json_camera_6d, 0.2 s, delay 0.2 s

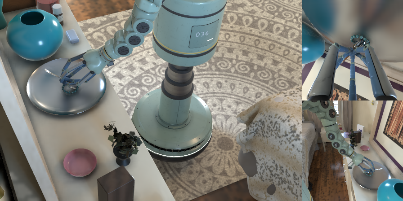R -326 -76 1680, -80 44 42, -19 48 -86, 0, tips 0 -5 191, -8 3 180, 3 5 190, -5 7 193, -8 -3 193. Camera 1275, 6 -66 -75
{"arm": {"position": [-0.326, -0.076, 1.680], "rotation": [0.576, 0.760, 0.301, -0.188, 0.482, -0.856], "gripper": 0.000, "thumb": [0.000, -0.005, 0.191], "index": [-0.008, 0.003, 0.180], "middle": [0.003, 0.005, 0.190], "ring": [-0.005, 0.007, 0.193], "little": [-0.008, -0.003, 0.193]}}

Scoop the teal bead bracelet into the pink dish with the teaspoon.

{"arm": {"position": [-0.298, -0.073, 1.680], "rotation": [0.576, 0.760, 0.302, -0.191, 0.484, -0.854], "gripper": 0.000, "thumb": [0.000, -0.001, 0.189], "index": [0.008, -0.003, 0.189], "middle": [0.000, 0.000, 0.188], "ring": [0.005, -0.007, 0.185], "little": [0.008, 0.003, 0.186]}}
